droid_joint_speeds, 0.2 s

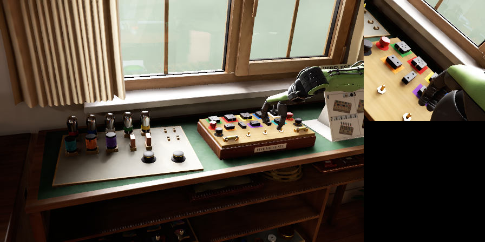R joints -8 41 109 -94 84, 386 -461 104, 0 -6 -100, 25 -97 6, 44, tips 15 17 125, 23 76 125, 6 77 126, -10 40 66. Torso joints 778. Base. Camera 1014 383 569, -29 -86 -43, -95 31 3

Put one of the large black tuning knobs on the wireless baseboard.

[0.01, -0.01, -0.01, 0.00, -0.01, 0.54, 0.000, 0.000, 0.000, 0.000, 0.000, 0.000, 0.000, 0.000, 0.000, 0.000, 0.000, 0.000, 0.000, 0.243, 0.000, 0.01]
